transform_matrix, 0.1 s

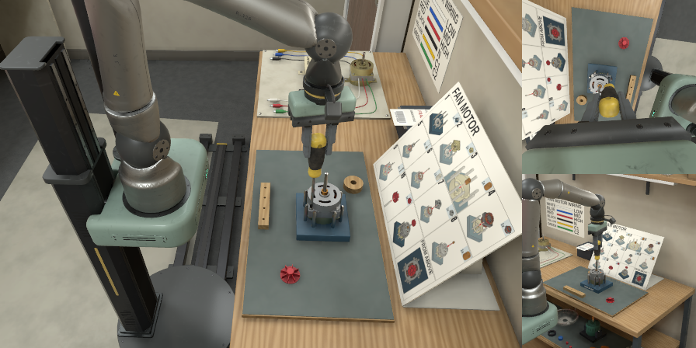R 411 -82 259, 0 -3 -100, -98 -20 0, 31. Base. Camera 341 -717 802, -5 72 -69, 100 5 -2
matrix: 0.203 -0.979 0.002 0.411 -0.979 -0.203 -0.029 -0.082 0.029 0.004 -1.000 0.259; gripper: 0.031
base: 0.000 0.000 0.000

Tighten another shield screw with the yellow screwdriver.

matrix: -0.282 -0.959 -0.014 0.409 -0.959 0.282 -0.017 -0.081 0.021 0.008 -1.000 0.257; gripper: 0.022
